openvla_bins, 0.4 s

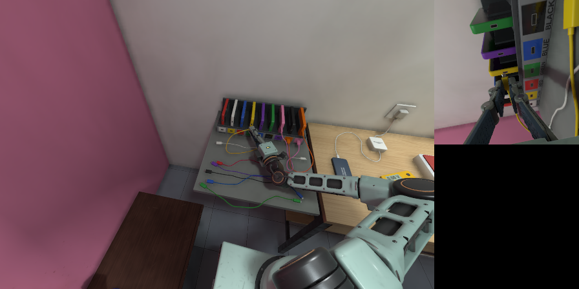R 175 -65 858, -28 -72 64, 7 65 76, 11. Base. Camera 696, 0 -65 -76

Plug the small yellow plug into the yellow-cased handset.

116 140 115 122 134 71 0 128 128 128
